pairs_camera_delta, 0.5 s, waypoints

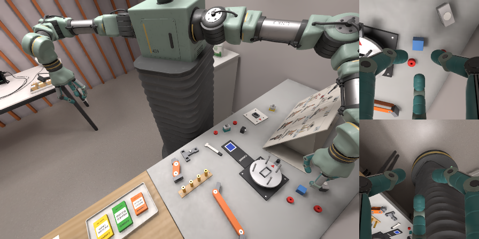R -483 -106 766, 14 68 72, 45 -69 56, 42, tips 0 -29 146, 25 14 146, -25 14 146. L 469 199 559, 14 68 72, 97 5 -24, 37, tips 0 27 146, 23 -13 146, -23 -13 146. Base. Camera 725, -14 -68 -72

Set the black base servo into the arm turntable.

R: position x=+0 y=+0 z=+0 grip=+3 thumb thumb_x=+0 thumb_y=-1 thumb_z=+0 index index_x=+2 index_y=+1 index_z=+0 middle middle_x=-2 middle_y=+1 middle_z=+0 | L: position x=+77 y=+14 z=+21 rotation rx=-4.3 ry=-19.0 rz=-20.6 grip=+3 thumb thumb_x=+0 thumb_y=+1 thumb_z=+0 index index_x=+2 index_y=-1 index_z=+0 middle middle_x=-2 middle_y=-1 middle_z=+0 | base forward=+0 left=+0 turn_left=+0.0
